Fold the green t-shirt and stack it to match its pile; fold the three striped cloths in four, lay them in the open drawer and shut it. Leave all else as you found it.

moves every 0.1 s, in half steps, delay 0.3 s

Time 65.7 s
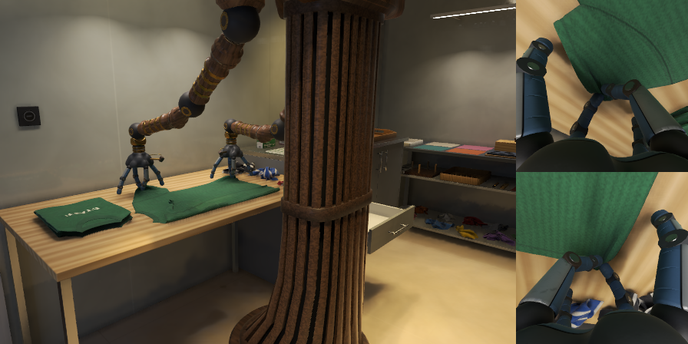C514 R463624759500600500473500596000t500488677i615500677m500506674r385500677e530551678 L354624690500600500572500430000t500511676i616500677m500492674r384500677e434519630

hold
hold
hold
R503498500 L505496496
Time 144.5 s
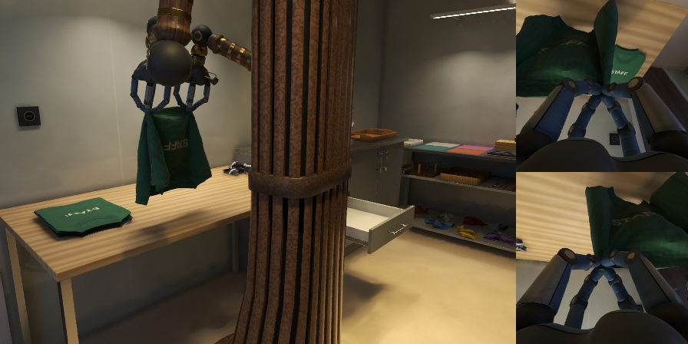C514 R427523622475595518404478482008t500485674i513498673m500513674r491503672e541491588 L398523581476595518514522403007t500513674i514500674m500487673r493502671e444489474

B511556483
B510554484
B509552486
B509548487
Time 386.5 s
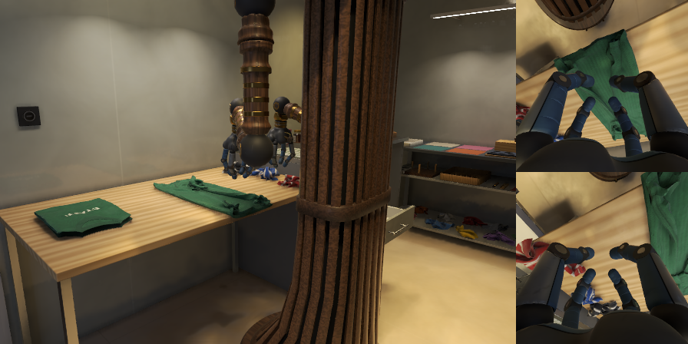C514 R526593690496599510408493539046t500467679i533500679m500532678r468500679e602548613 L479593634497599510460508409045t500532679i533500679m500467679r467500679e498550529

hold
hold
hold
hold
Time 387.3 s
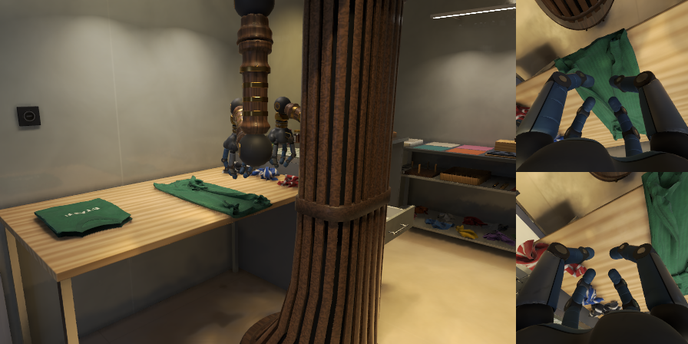C514 R527593690496599510409493540046t500467679i533500679m500532678r468500679e601548613 L479593635496599510459507409045t500532679i533500679m500467679r467500679e498550529

R471532450497484498500 L485532472497484498500
R473530452498484499500 L485532472498484499500
R474532454498484499500 L484532474498484499500
R472532453496484499500t500501500r501500500 L486532475497484498500i499500500m500501500r501500500
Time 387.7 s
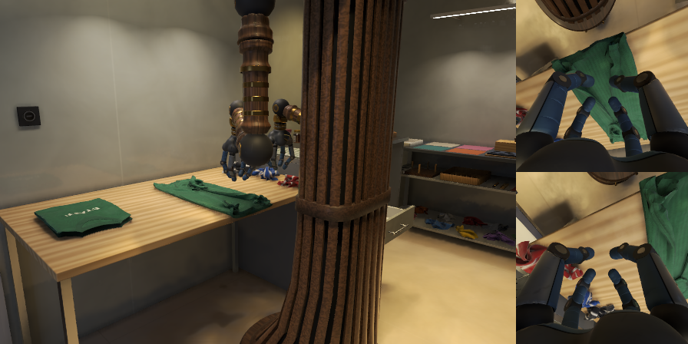C514 R524597686497600508407494536046t500467679i533500679m500532678r468500679e602548612 L478596633497600508464506407045t500532679i533500679m500467679r467500679e498550527

R472532453496484499500r500500499 L486532475497484498500
R472532453496484499500r500500499 L486532475497484498500
R474532454497484498500r499500500 L486532475497484498500
R471530455497484498500 L486532475498484499500
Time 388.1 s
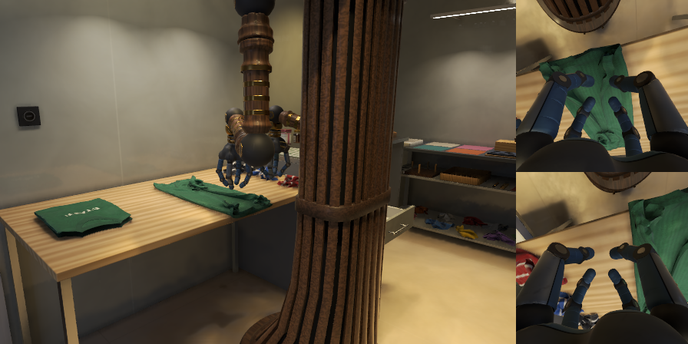C514 R518604676498600506403496524046t500467679i533500679m500532678r468500679e604548612 L474604627498600505476505403045t500532679i533500679m500467679r467500679e499549523

R474530454496484499500r500500501 L486532475497484500500
R475532453496484499500 L487532474496486499500
R474532454497484500500 L486530475497486498500
R474530457498486499500 L487530476497486498500
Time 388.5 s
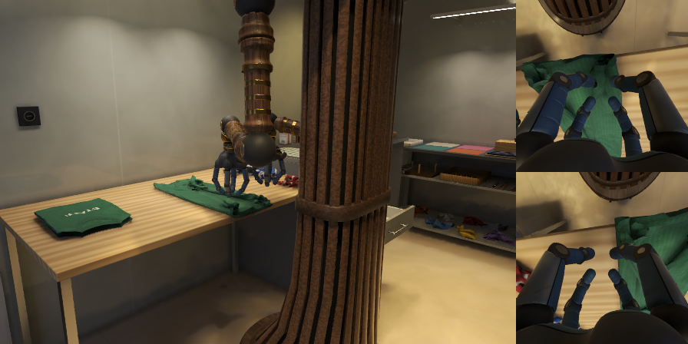C514 R511611666499600503401499512045t500468679i533500679m500532678r467500679e603548613 L471611622499600503489503401044t500532679i532500679m500468679r468500679e501549520

R487524474498492499500 L493524485498490499500
R496518492 L499520494
R502516501 L501516498
R503516500 L501514498
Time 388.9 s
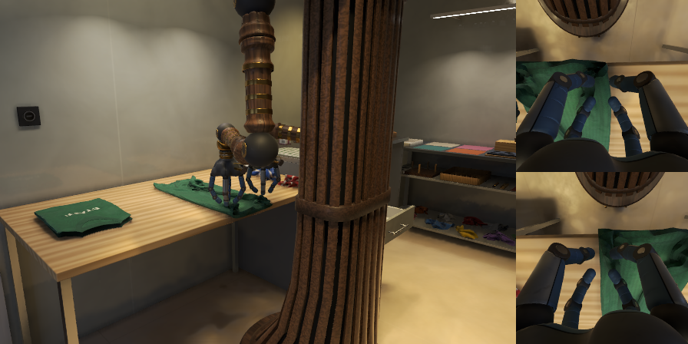C514 R506619655500600501400500500045t500468679i533500679m500532678r468500679e601548615 L467619616500600500500500400044t500532679i532500679m500468679r468500679e502548518

R503516500 L501516498
R501516498 L503516500
R501516498 L502516501
R501516498 L500516500
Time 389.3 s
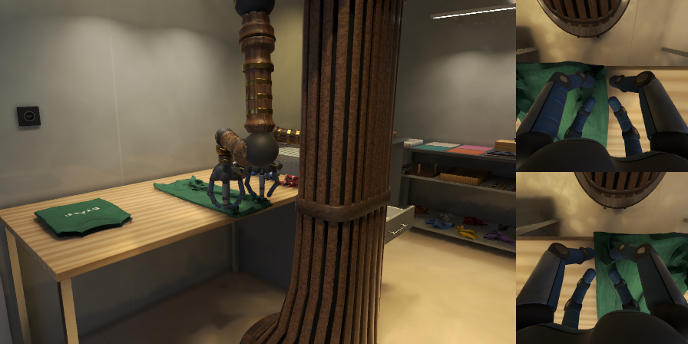C514 R505623654500600500400500499045t500468679i533500679m500532678r468500679e601549615 L467623615500600500502500400044t500532679i532500679m500468679r468500679e502548518

R500516500 L501516498
R500514500 L501514498i501500500
R503510500m501500501 L501510498
Lm500499500
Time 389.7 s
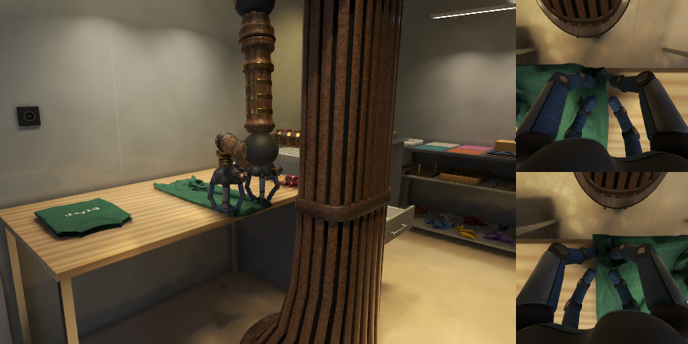C514 R505627654500600500400500499045t500468679i533500679m500532678r468500679e601549615 L467627616500600500501500400044t500532679i532500679m500468679r468500679e502548518

hold
Li503499503
hold
Li504499503m501498501
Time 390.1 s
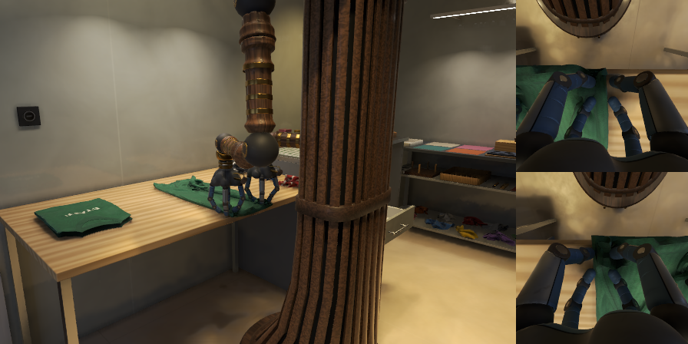C514 R505629655500600500400500499044t500468679i533500679m500531678r468500679e601549615 L467628616501600500501500400044t500532679i531501677m500469678r468500679e502548518

Rm500502502 Li504498503
hold
Li505498503
R504506498
Rm500503501
Li506498503
Lm501498501
Rt500505500i496500500m500497501r505500500 Lt500495500i498499502m500503501r505500500
Rm500496501r506500500 Lt500494500i497499501m500505500
Rt500505500i495500500 Lt500494500i496499501m500505500r506500500
Rt500504500i495500500m500501500r505500499 Lt500498499i499499500m500503499r502500499
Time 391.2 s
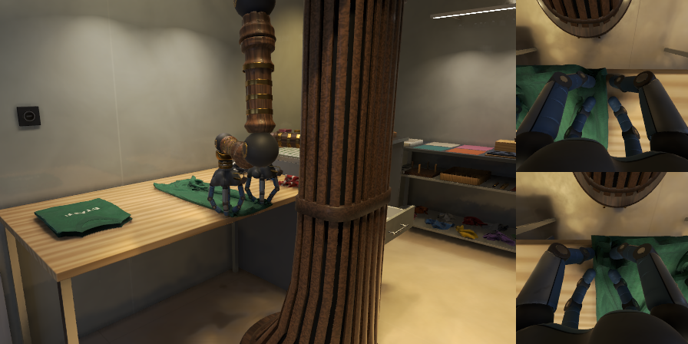C514 R505629655499600501400499499044t500468679i533500679m500531678r468500679e601549615 L467628616501600500501500400044t500532679i531500678m500468679r468500679e502548518

Rt500501500i498500500m500499500r501500499 Lt500492496i490499496m500512495r512500495
Rt500509495i487500494m500486494r515500493 L500508497t500499499i501499500m500501499r501500499
Rt500519490i474500485m500472486r528500485 Lt500494497i493500497m500509496r509500496
Rt500520488i471500482m500470483r530500482 Lt500490495i488500494m500514493r514500493
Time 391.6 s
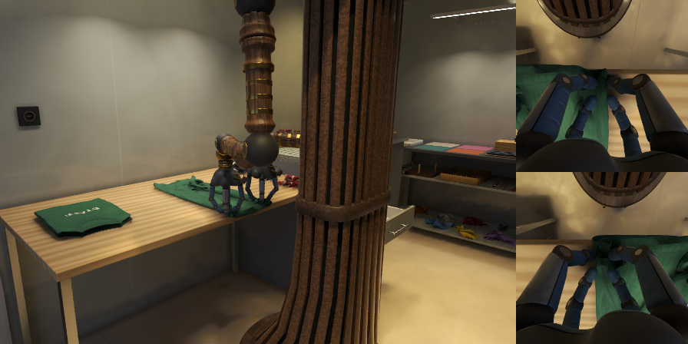C514 R505629655499600501400499499035t500474679i528500679m500528679r474500679e601549615 L467628616501600500501500400034t500526679i527501678m500472679r473500679e502548518

R501500498t500511494i483500490m500482490r517500490 Lt500486493i482500491m500520489r520500489
Rt500506497i490500494m499489494r511501494 Lt500490495i486500493m500514492r514500492
Rt500503499i494500497m499493497r507501497 Lt500497499i493499497m500507496r507499496
Rt500504498m499492496 Lt500497499
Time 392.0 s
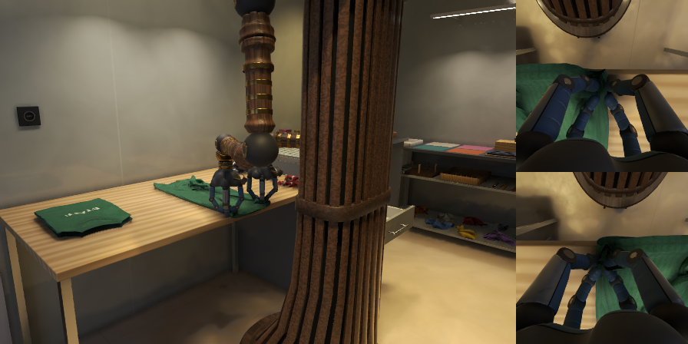C514 R505629655500600500400500499010t500485674i514500672m501515673r488499672e601549615 L467629616501600500501500400017t500519675i519500674m500482675r483500675e502548518

Rt500513492i481500488m499480487r520501487 Lt500488493i481499488m500519487r519499488
Rt500522485i470500477m499469476r531501476 Lt500481487i471499479m500529478r528499478
Ri470500477m499469476 Lt500481487i470500478m500530477r528499478
Ri470500477m499469476r531501476 Lr528499478
Lm500530477
Rt500521485 Lt500482487
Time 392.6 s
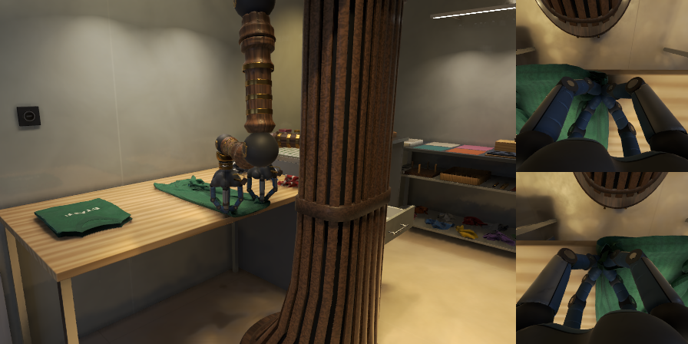C514 R505629655500600500400500499009t500486674i514500673m501514673r488499673e601549615 L467629616500600500501500400004t500511672i514500672m500487672r490501671e502548518

hold
Lm500531476
Li470499477
hold
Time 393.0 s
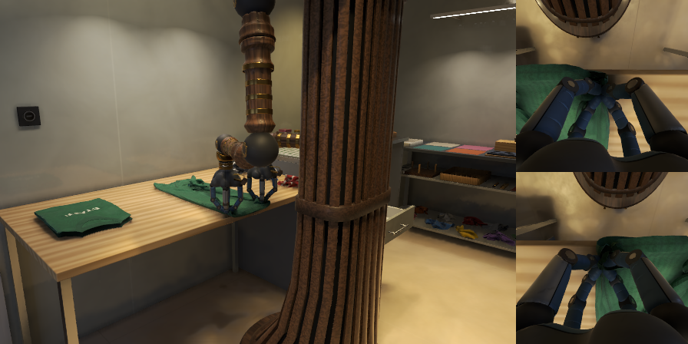C514 R505629655500600500400500499009t500486674i514500673m501514673r488500673e601549615 L467629616500600500501500400004t500511673i513501672m500487673r491501671e502548518

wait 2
R502496497 L502496497t500481486
R503492495 L503492495
R505490496 L505492496
R505490496 L505490496
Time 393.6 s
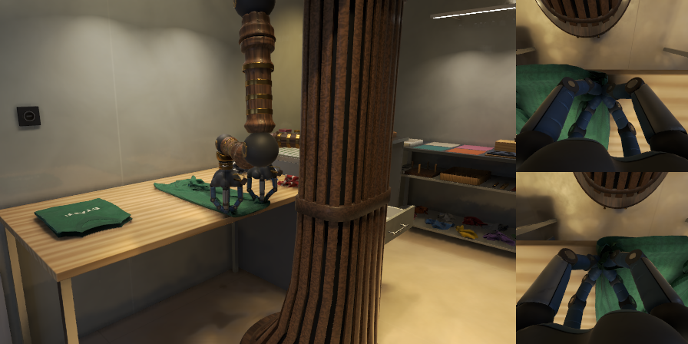C514 R505629655500600500400500499009t500486674i514500673m501514673r488500673e601549615 L467629616500600500501500400004t500511673i513501672m499487673r491502671e502548518

R505492496 L505490496
R505492496 L505492496
R507494493 L507494493
R510498490 L511498488
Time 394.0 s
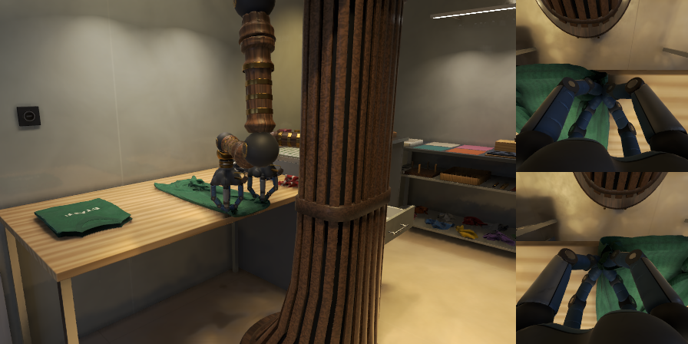C514 R506627654500600500400500499009t500486674i514500673m501514673r488500673e602548615 L468627615500600500501500400004t500511673i513501672m499487673r491502671e502548517

R514500488 L512500486
R514500488 L513500489
R511500488 L513500489
R510500490 L511500488
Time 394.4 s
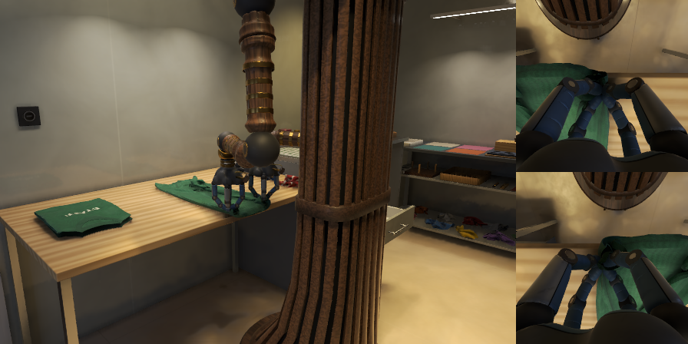C514 R507626652500600500400500499009t500486674i514500673m501514673r488500673e603548614 L470626613500600500502500400004t500511673i513501672m499487673r491502671e503548515

R513500489 L511500488
R514500488 L511500488
R514500488 L514500488
R511500488 L514500488
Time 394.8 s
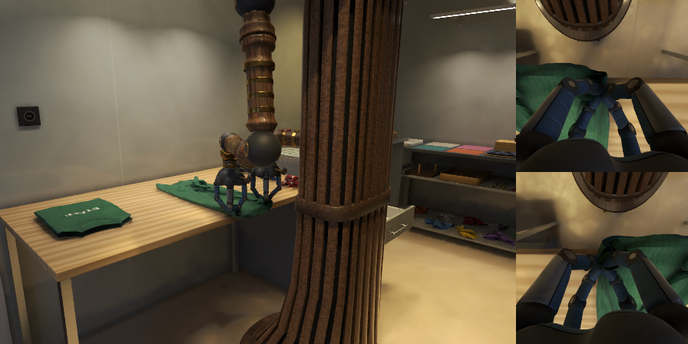C514 R510627650500600500400500499009t500486674i514500673m501514673r488500673e606547613 L472626611500600500501500400004t500511673i513501672m499487673r491502671e504547513

R511500488 L511500488
R511500488 L510500490
R507500493 L507498493
L504498498
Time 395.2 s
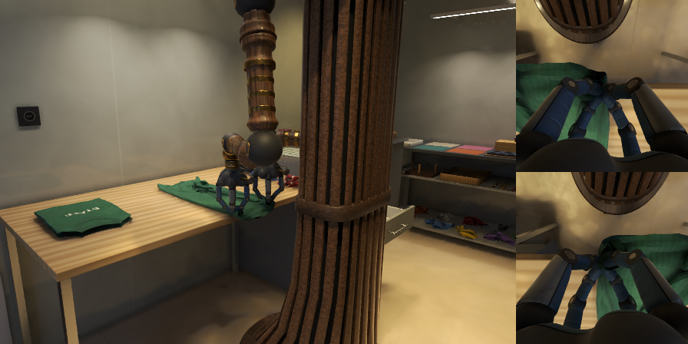C514 R512627648500600500400500499009t500486674i514500673m501514673r488500673e609546611 L474626609500600500502500400004t500511673i513501672m499487673r491502671e504546510

hold
hold
hold
Rt500518488i474500481m499472480r527500480 Lt500484489i474499481m501527480r524498482
Rt500504496i490500493m499489493r510500493 Lt500498497i491499494m501510493r507498495
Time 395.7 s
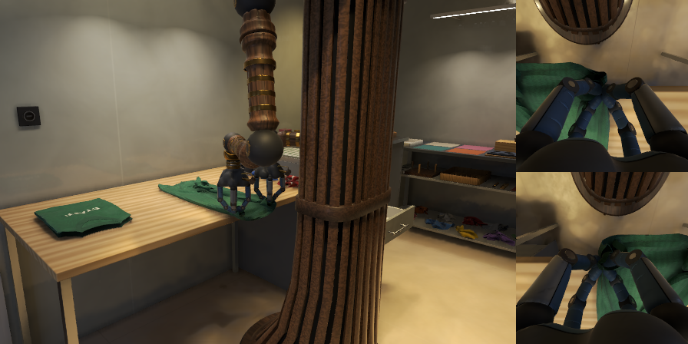C514 R513627646500600500400500499009t500486674i514500673m501514673r488500673e610546610 L476626607500600500501500400004t500511673i513501672m499487673r491502671e505546508

Rt500488503i510500503m499509503r488500503 Lt500514504i511499504m501489503r486498505
Rt500483505i518500506m499517506r480501506 Lt500520506i520498507m501481506r478498508
Rt500482506i520500507m499520507r478501507 Lt500518506i523498508m501479506r475497508
Rt500490503i513500504m500514504r486501504 Li514500505m500487505r485499505
